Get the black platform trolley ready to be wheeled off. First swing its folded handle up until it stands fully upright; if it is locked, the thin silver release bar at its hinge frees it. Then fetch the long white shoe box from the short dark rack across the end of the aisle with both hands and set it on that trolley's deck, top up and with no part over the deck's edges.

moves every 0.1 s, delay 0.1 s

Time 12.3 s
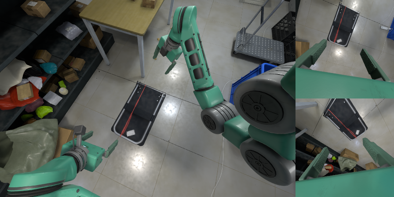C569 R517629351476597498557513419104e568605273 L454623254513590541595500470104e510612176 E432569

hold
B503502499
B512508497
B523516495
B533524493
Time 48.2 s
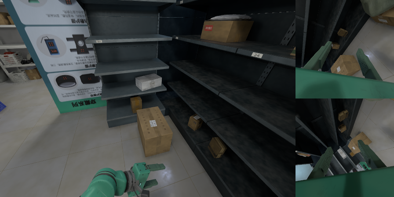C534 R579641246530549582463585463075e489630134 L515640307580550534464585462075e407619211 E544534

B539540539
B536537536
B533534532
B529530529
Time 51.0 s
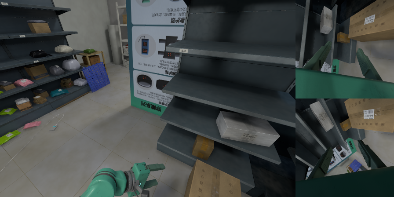C534 R579641246530549582463585463075e489629135 L515640307580550534464585462075e407619211 E544534

B570485575
B568485573
B566486571
B565486569
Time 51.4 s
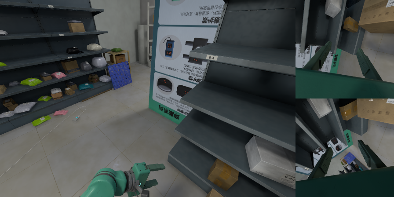C534 R579641246530549582463585463075e489630134 L515640307580549534464585462075e407619211 E544534

B562488566
B558491562
B555492559
B551490554
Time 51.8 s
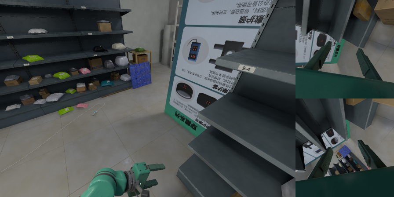C534 R579641246530549582463585463075e489629135 L515640307580550534464585462075e407619211 E544534

B545489549
B540490543
B534492537
B529493531
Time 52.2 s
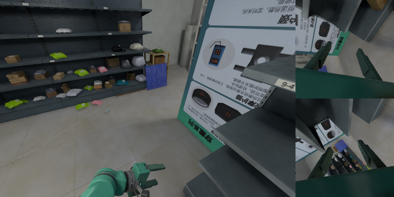C534 R580641246530549582463585463075e489630134 L515640307580549534464585462075e407619211 E544534

B523494525
B517495519
B511497512
hold
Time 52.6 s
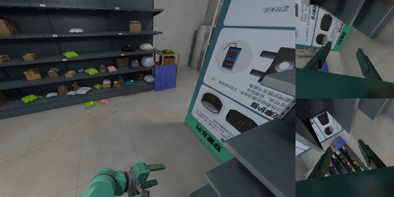C534 R579641247530548582463585463075e489630134 L515640307580550534464585462075e407619211 E544534

hold
hold
hold
hold
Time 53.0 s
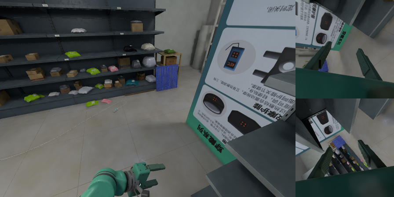C534 R579641246530549582463585463075e490629135 L515640307580550534463585462075e407619211 E544534

hold
hold
hold
hold
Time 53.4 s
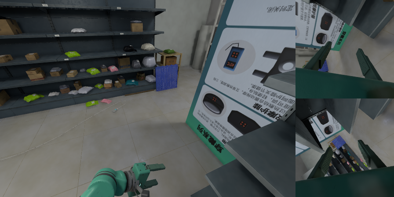C534 R579641246530549582463585463075e490629134 L515640307580550534464585462075e407619211 E544534

hold
E499500
E487504
E463512
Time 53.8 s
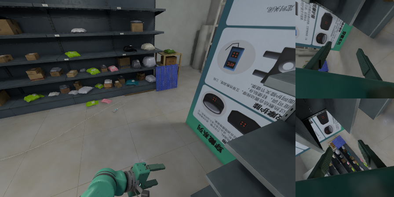C534 R579641246530549582463585463075e490629134 L515640307580550534464585462075e407619211 E544534

E431522
E400532
E374540
E356546
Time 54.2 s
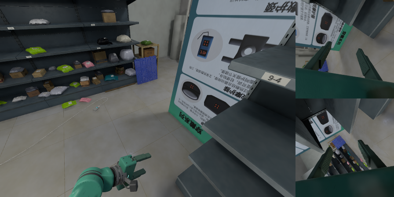C538 R572639266509549587473585455075e512628135 L495638309569550552474585454075e414617189 E530538

E349548
E352547
E365543
E388535
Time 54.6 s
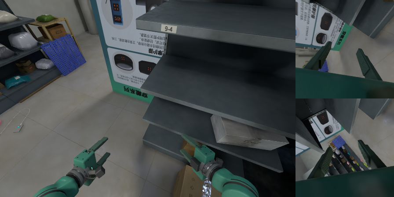C550 R535635304455549575505585448075e566623164 L448634292524550583507585448075e454613148 E493550

E419526
hold
hold
hold
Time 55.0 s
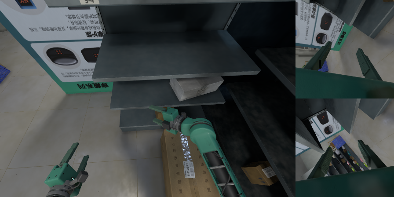C557 R503633314429549551526585454075e587621198 L428631268489550586527585455075e491611138 E470558

hold
hold
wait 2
R506501502499502502529
R513502504499504504500
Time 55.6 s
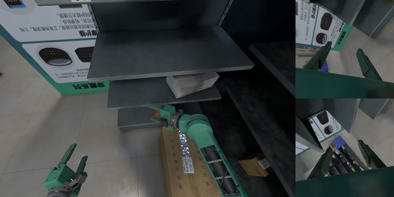C558 R501632314428549549527585455075e588621200 L427631267487550586528585455075e493611138 E468558

R522504506498507507500e498502485 Le500500500
R529505508497510509500e496502482
R535505511496512511500e493499480
R538506512496513512500e490498480 Le500500500
